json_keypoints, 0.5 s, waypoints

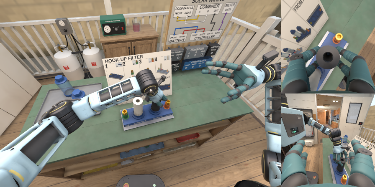R 391 -264 1235, -9 99 -7, 99 9 6, 112, tips 19 -66 131, 19 66 131, -19 66 131, -19 -66 131. L 488 -101 1014, 32 -30 -90, -71 -71 -1, 34, tips 19 25 130, 19 -26 131, -19 -25 130, -19 25 130. Base. Camera 131 -4 1486, 65 -2 -76, -3 -100 0
{"right": {"points": [401.4, -383.2, 1243.1, 325.3, -270.1, 1231.0, 456.2, -257.9, 1238.6], "thumb": [18.6, -65.9, 131.1], "index": [18.6, 65.7, 131.2], "middle": [-18.6, 65.7, 131.2], "ring": [-18.6, -65.7, 131.2]}, "left": {"points": [449.9, -64.9, 1121.4, 469.3, -120.6, 1013.4, 507.5, -82.3, 1014.1], "thumb": [19.2, 24.6, 130.0], "index": [18.6, -25.8, 130.6], "middle": [-18.6, -24.6, 130.4], "ring": [-18.6, 25.2, 130.5]}, "base": [0.0, 0.0, 0.000]}

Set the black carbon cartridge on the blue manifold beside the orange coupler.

{"right": {"points": [401.6, -383.3, 1243.2, 325.5, -270.2, 1231.0, 456.4, -258.0, 1238.6], "thumb": [18.6, -65.8, 131.2]}, "left": {"points": [448.4, -63.8, 1157.9, 458.4, -132.7, 1049.5, 519.9, -61.9, 1050.8], "thumb": [18.2, 45.6, 131.0], "index": [18.6, -45.6, 130.7], "middle": [-18.6, -45.4, 130.4], "ring": [-18.6, 45.9, 130.5]}}
